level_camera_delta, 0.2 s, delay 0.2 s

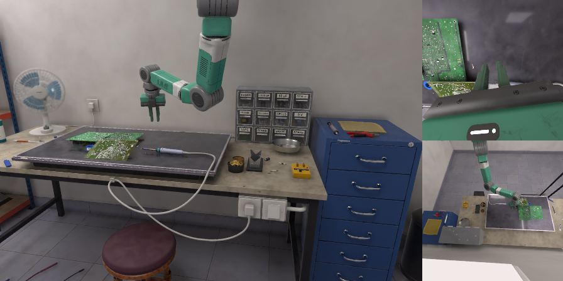R -271 329 1364, 0 98 20, 100 -1 5, 18. Base. Camera 1236, 0 31 95, 100 0 0

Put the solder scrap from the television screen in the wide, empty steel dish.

R418530481482521502500 B500500500
